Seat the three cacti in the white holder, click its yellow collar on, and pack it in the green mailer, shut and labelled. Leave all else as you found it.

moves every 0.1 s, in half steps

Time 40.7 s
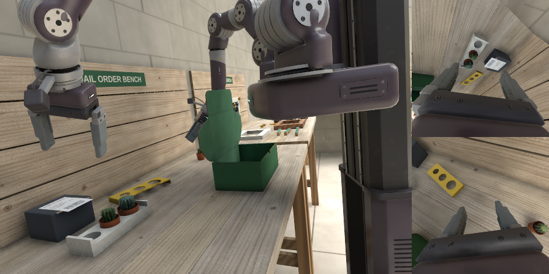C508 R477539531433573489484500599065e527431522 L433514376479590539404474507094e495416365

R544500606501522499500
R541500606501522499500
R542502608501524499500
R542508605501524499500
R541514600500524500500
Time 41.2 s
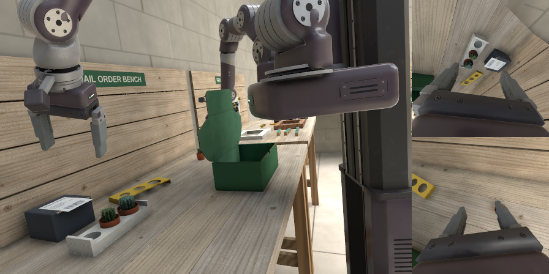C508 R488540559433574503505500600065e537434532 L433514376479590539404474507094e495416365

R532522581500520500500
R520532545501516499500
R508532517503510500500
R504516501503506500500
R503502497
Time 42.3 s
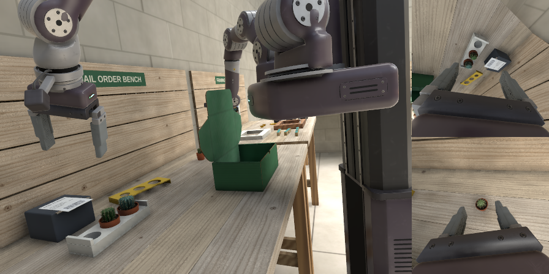C508 R493547571434574511517500599065e540442537 L433514376479590539404474507094e495416365

hold
hold
R490512501500500500493
R477528506
R472540506
R473546504
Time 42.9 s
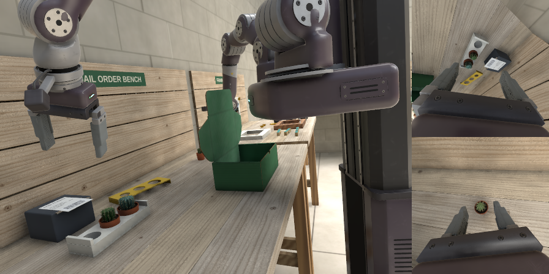C508 R488552572434574511517500599058e536447538 L433514376479590539404474507094e495416365

R479544501
R483540500
R486534500
R489528500
R494514500
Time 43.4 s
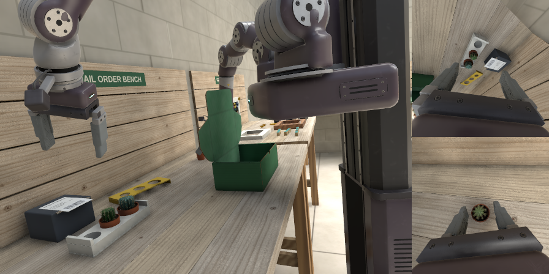C508 R483564573434574511517500599058e532458539 L433514376479590539404474507094e495416365

hold
hold
R503498497
hold
hold
R499496499499500499497
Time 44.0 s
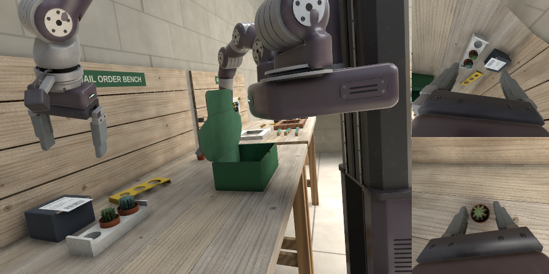C508 R483564573434574511517500599058e532459539 L433514376479590539404474507094e495416365

R499494499499500499496
R500494497500500500497
hold
R501498499500500500497
hold
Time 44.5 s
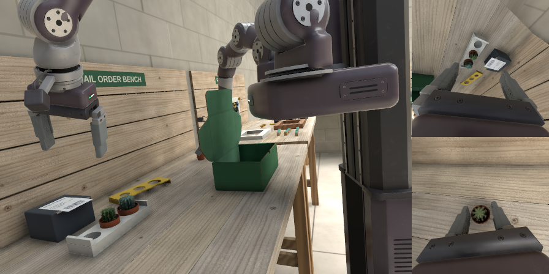C508 R482564573434575511517500599049e532458539 L433514376479590539404474507094e495416365

R501498499500500500497
hold
R503498497500500500497
hold
R503496497501500501497
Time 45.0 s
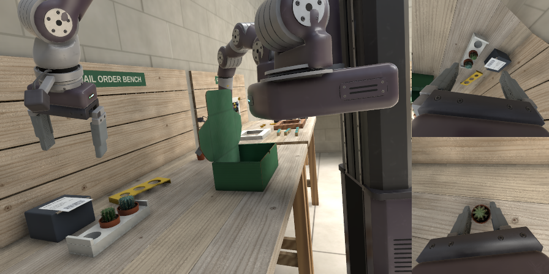C508 R483564573434575511517500599041e532458539 L433514376479590539404474507094e495416365

R503496497
R503498497500500500497
hold
hold
R501476499
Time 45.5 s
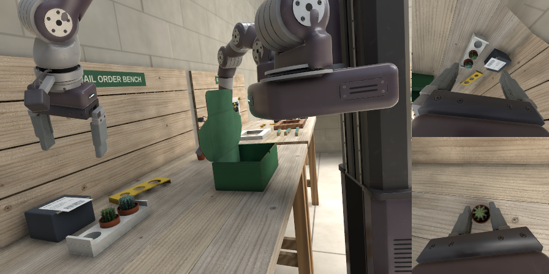C508 R483564572434575511517500599040e532458539 L433514376479590539404474507094e495416365

R500454494
R494440480500496500500
R490440459500492500500
R480452429500486500500
R470466405500482500500
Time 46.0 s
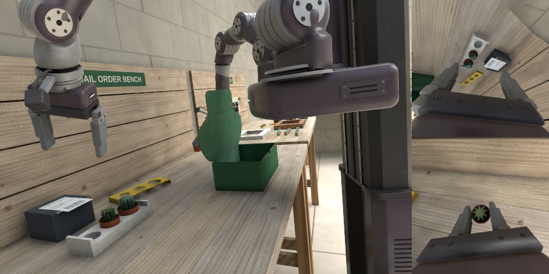C508 R480550561434575506510500600040e530445534 L433514376479590539404474507094e495416365

R468474394500480500500
R468474391499480501500
R469476390499478501500
R470476391499478501500
R470476394499480501500
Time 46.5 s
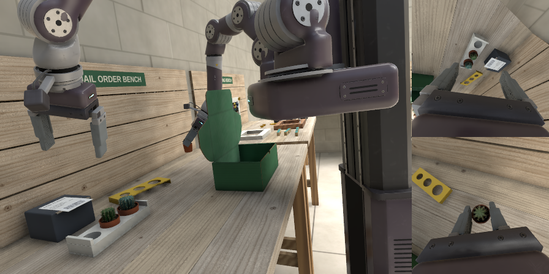C508 R470544533434575494491500600040e522436522 L433514376479590539404474507094e495416365

R469476392499480501500
R469476392500478500500
R469476390500478500500
R470480391499478501500
R470482391499478501500
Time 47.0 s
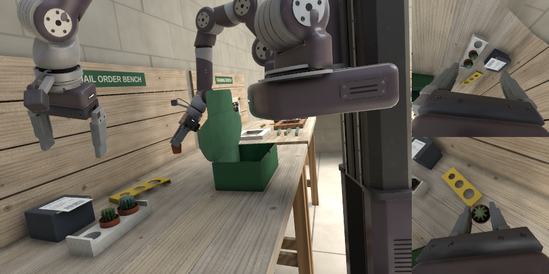C508 R462539504436575482473500596040e514429506 L433514376479590539404474507094e495416365

R470484391499478501500
R470486391499480501500
R470490391499480501500
R470494391500478500500
R470498391500478500500
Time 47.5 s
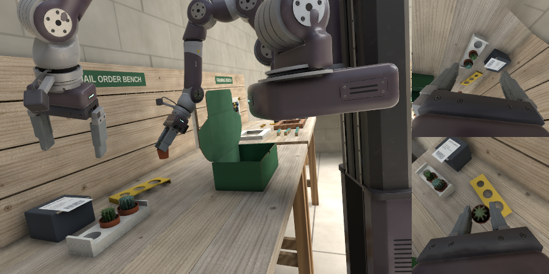C508 R453536475441575471455499589040e508427488 L433514376479590539404474507094e495416365

R470500391499478501500
R470504391499480501500
R472506392497480500500
R470506391497478500500
R472508392500478500500
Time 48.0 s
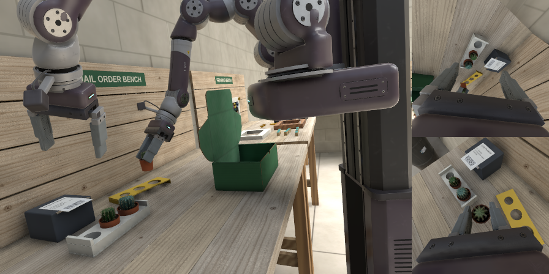C508 R444538446448575459439500579040e501431472 L433514376479590539404474507094e495416365

R472508392499480501500
R472508392499480501500
R472508392499478501500
R472508395499480501500
R473508397500480500500
